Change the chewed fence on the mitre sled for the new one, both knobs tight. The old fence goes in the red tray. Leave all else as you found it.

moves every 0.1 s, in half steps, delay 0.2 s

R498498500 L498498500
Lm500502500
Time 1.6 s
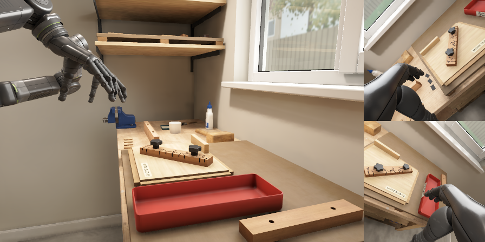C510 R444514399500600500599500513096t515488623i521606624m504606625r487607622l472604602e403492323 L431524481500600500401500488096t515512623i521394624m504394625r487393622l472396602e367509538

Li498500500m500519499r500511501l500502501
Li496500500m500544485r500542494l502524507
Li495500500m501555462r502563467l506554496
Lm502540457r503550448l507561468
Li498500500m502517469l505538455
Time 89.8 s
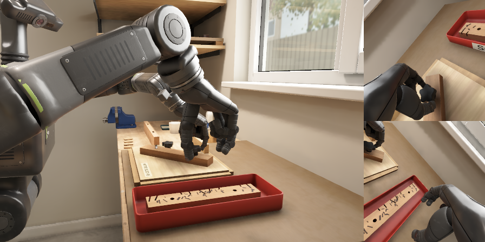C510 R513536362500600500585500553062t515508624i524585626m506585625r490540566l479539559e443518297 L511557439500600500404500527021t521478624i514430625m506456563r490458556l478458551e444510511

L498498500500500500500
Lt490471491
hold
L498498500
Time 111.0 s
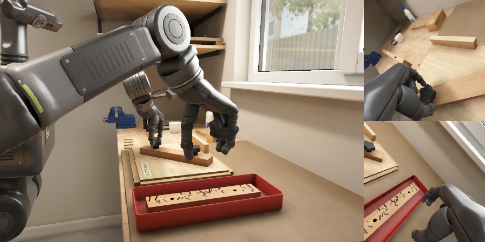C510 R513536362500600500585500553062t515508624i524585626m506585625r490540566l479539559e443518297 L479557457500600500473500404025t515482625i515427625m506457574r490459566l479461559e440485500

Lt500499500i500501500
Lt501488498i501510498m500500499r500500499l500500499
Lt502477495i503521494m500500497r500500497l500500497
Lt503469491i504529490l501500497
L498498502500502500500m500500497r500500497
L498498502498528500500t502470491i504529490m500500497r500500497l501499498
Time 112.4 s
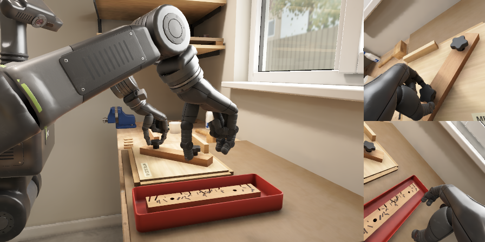C510 R513536362500600500585500553062t515508624i524585626m506585625r490540566l479539559e443518297 L479557457499600500406500465021t516480624i514430625m507456564r490459558l479460552e430486520

L498498500500586500500i504523493m500499499l500499499
L498498500498588500500t499473492i504526491r500499499e459530556
L498498500498586498500t498470491i505529490
L498498498498586498500t495470491
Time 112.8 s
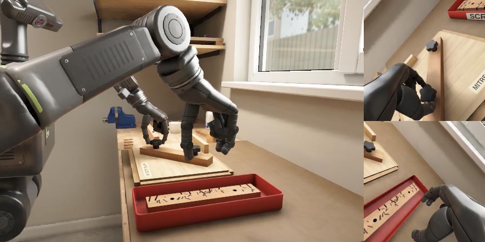C510 R513536362500600500585500553062t515508624i524585626m506585625r490540566l479539559e443518297 L479557457499600501401499517022t519479624i514430625m506455563r490458556l478459551e421491533

L498498498500584498500
L498498500500486500500t490472491
hold
hold
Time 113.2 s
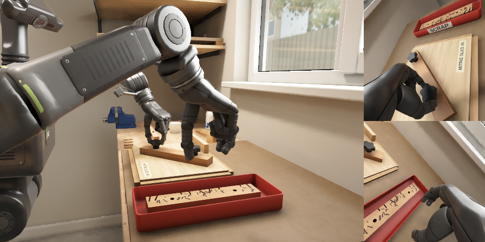C510 R513536362500600500585500553062t515508624i524585626m506585625r490540566l479539559e443518297 L479557458499600501420499560018t519476624i515431625m506455563r490457556l478458551e418496538

Lt498474492i504530489
hold
Lt501480495i504522493
Lt500493499i502508499
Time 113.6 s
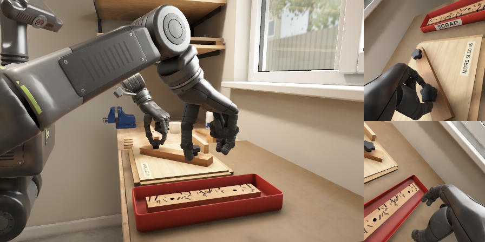C510 R513536362500600500585500553062t515508624i524585626m506585625r490540566l479539559e443518297 L479557457500600500411500545019t513476624i514431625m506455563r490457556l478458551e418493536

L496496501t500501500i501499500
Li501499500
L496494501t500501500i501498500
L496492501t500502500i500499500
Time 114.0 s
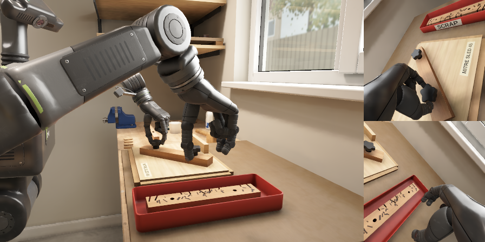C510 R513536362500600500585500553062t515508624i524585626m506585625r490540566l479539559e443518297 L479557457499600500411499545022t513478624i515428625m506455563r490457556l478458551e418493536

L498488500t501506500i500495500m500501502r500501502l500501501
L498478500t502511500i500489500m500501505
L498462502t502511500i500487500m500500506r500500505l500501504
L498442502500490500500i500493500m500500506r500501504l501501503
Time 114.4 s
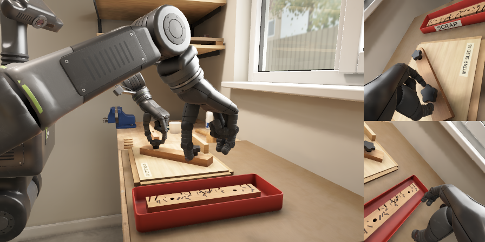C510 R513536362500600500585500553062t515508624i524585626m506585625r490540566l479539559e443518297 L479554457499600501411499545034t514486624i515420626m506456566r490458557l478459552e418492536

L497424503500478500500m500500506r500501507l501501506
L489412506500470500500m500501505
L478410513500466498500r500501504l500501504
L453434529500464500500l500500502
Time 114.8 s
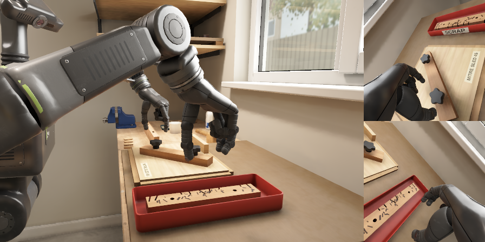C510 R513536362500600500585500553062t515508624i524585626m506585625r490540566l479539559e443518297 L478538458500600500405499531041t515491624i515415626m506456573r490459565l479460558e415485534

L427466542500466500500e436466518
L416488549500468500500
L420498546500470500500
L431500540500472502500
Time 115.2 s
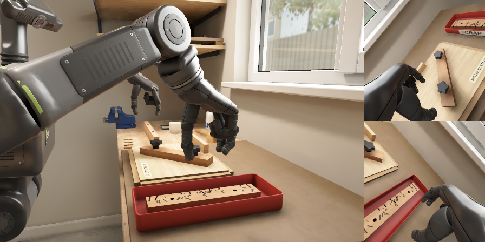C510 R513536362500600500585500553062t515508624i524585626m506585625r490540566l479539559e443518297 L466532465500600500401500510041t515492624i515415626m506456574r490460566l478461559e403478537

L442500533500476502500
L453500527500482502500
L464500522500486500500
L479500515
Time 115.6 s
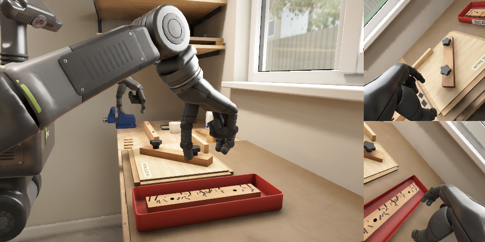C510 R513536362500600500585500553062t515508624i524585626m506585625r490540566l479539559e443518297 L454532471500600500400500493041t515492624i515415626m506456574r490460566l478461559e393477541

hold
hold
hold
hold
